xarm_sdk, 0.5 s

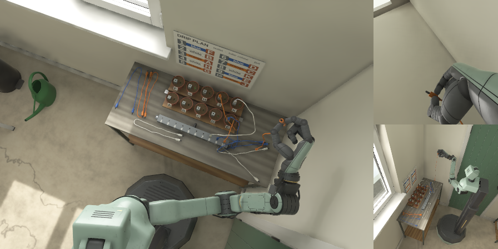R 546 -337 716, 69 72 -3, 64 -58 51, 1, tips 24 41 129, 25 67 131, 8 54 76, -14 51 68. Base. Camera 231 -148 1519, 22 10 -97, 38 -92 0
arm.set_servo_cartesian([545.9, -337.5, 715.5, 93.9, -59.2, 133.2])
arm.set_gripper_position(4)
arm.move_thumb(23.9, 40.9, 128.6)
arm.move_index(24.7, 66.7, 130.9)
arm.move_middle(8.3, 54.4, 76.1)
arm.move_ring(-13.6, 51.5, 67.6)
base.move(0.0, 0.0, 0.0)

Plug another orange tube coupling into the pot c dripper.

arm.set_servo_cartesian([545.8, -337.5, 715.6, 93.9, -59.2, 133.1])
arm.set_gripper_position(1)
arm.move_thumb(24.0, 45.0, 127.0)
arm.move_index(25.6, 62.3, 128.3)
arm.move_middle(8.3, 54.4, 76.2)
arm.move_ring(-13.5, 50.8, 67.5)
base.move(-0.1, 0.0, 0.0)
